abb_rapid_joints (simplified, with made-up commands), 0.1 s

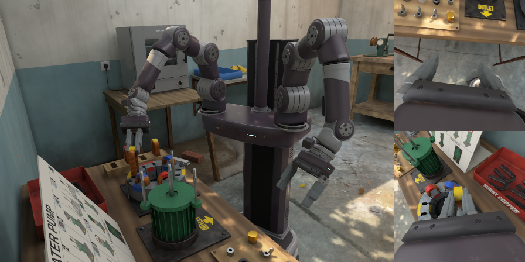R joints 11 11 41 91 -88 -37 -130, 556 -150 159, 60 49 -63, 63 -77 1, 18. L joints 48 9 43 112 87 40 23, 379 333 76, 59 -29 -75, -46 -89 -2, 94. Torso joints 625. Base. Camera 1075 573 532, -72 -61 -35, -63 77 -5
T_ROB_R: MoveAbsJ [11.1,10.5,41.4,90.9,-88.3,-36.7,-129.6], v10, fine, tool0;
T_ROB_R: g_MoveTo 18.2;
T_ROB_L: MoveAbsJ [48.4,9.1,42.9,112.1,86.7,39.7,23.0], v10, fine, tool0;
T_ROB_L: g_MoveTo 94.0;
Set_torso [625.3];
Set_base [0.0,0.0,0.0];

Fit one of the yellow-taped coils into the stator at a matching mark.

T_ROB_R: MoveAbsJ [11.3,11.2,41.9,90.1,-87.7,-36.9,-130.6], v40, fine, tool0;
T_ROB_R: g_MoveTo 0.2;
